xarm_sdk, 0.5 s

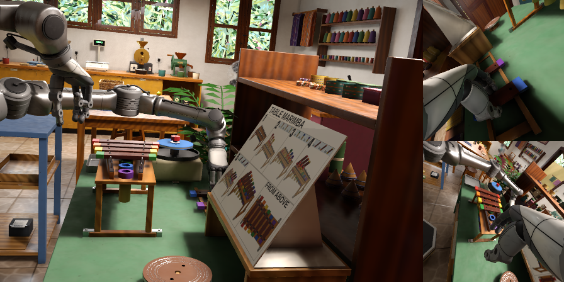R 504 58 336, -1 -1 -100, -8 100 -1, 50, tips 13 18 134, 25 84 135, 7 84 135, -11 44 71. L 618 647 35, 0 0 -100, -61 79 0, 39, tips 14 -23 134, 25 -79 135, 7 -78 135, -11 -44 71. Base. Camera 1225 -682 521, -42 88 -21, 89 44 9
right.set_servo_cartesian([504.1, 57.8, 336.0, -179.7, -0.4, -175.2])
right.set_gripper_position(409)
right.move_thumb(13.2, 17.9, 133.7)
right.move_index(25.2, 84.3, 134.9)
right.move_middle(7.1, 83.7, 135.0)
right.move_ring(-10.9, 43.6, 71.1)
left.set_servo_cartesian([618.1, 647.0, 34.7, 180.0, 0.1, -142.5])
left.set_gripper_position(320)
left.move_thumb(14.0, -22.9, 133.9)
left.move_index(25.2, -78.7, 134.9)
left.move_middle(6.9, -77.6, 135.3)
left.move_ring(-10.8, -43.6, 71.0)
base.move(0.0, 0.0, 0.0)

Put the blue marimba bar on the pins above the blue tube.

right.set_servo_cartesian([504.2, 57.9, 336.0, -179.6, -0.4, -175.2])
right.set_gripper_position(408)
right.move_thumb(12.6, 17.2, 133.8)
right.move_index(25.2, 84.7, 134.9)
right.move_middle(7.2, 83.7, 135.1)
right.move_ring(-10.9, 43.5, 71.0)
left.set_servo_cartesian([617.6, 647.0, 27.1, 180.0, 0.0, -142.5])
left.set_gripper_position(289)
left.move_thumb(13.5, -25.6, 134.0)
left.move_index(25.2, -77.3, 135.0)
left.move_middle(6.9, -75.3, 135.5)
left.move_ring(-10.8, -43.8, 71.0)
